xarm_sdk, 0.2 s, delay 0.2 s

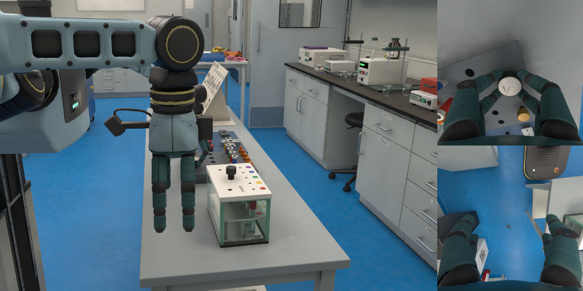R 349 -383 279, 0 0 -100, 0 100 0, 112, tips 19 -66 131, 19 66 131, -19 66 131, -19 -66 131. L 379 355 62, 0 0 -100, -97 25 0, 21, tips 19 18 132, 19 -19 131, -19 -19 132, -19 18 132. Base. Camera 375 -918 540, 6 95 -32, 100 -7 0
right.set_servo_cartesian([349.3, -382.7, 279.0, 179.9, -0.1, 180.0])
right.set_gripper_position(850)
right.move_thumb(18.6, -65.8, 131.2)
right.move_index(18.6, 65.7, 131.2)
right.move_middle(-18.6, 65.7, 131.2)
right.move_ring(-18.6, -65.7, 131.2)
left.set_servo_cartesian([378.8, 355.5, 62.0, 179.9, 0.0, -104.5])
left.set_gripper_position(158)
left.move_thumb(18.5, 17.9, 131.7)
left.move_index(18.6, -19.1, 131.2)
left.move_middle(-18.6, -19.1, 131.7)
left.move_ring(-18.6, 18.3, 131.7)
base.move(0.0, 0.0, 0.0)

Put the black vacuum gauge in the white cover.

right.set_servo_cartesian([349.2, -382.5, 279.0, 179.9, 0.0, 180.0])
left.set_servo_cartesian([379.0, 355.6, 69.0, 179.9, 0.0, -104.5])
left.set_gripper_position(27)
left.move_thumb(18.5, 10.9, 128.7)
left.move_index(18.6, -8.1, 127.2)
left.move_middle(-18.6, -7.1, 126.7)
left.move_ring(-18.6, 6.3, 126.7)
